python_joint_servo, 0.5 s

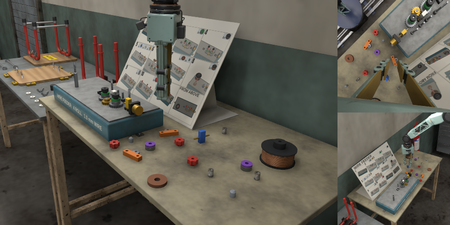R joints -9 47 85 0 49 58, 901 141 978, -1 0 -100, 76 65 -1, 32. Torso joints 157. Base. Camera 309 -644 1308, 57 73 -38, 79 -61 1
arm.servo_j([-0.158, 0.818, 1.482, 0.008, 0.851, 1.018])
arm.gripper.move(0.032)
torso.move(0.157)
base.move(0.000, 0.000, 0.000)

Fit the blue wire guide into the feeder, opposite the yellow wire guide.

arm.servo_j([-0.085, 0.876, 1.421, 0.002, 0.843, 0.567])
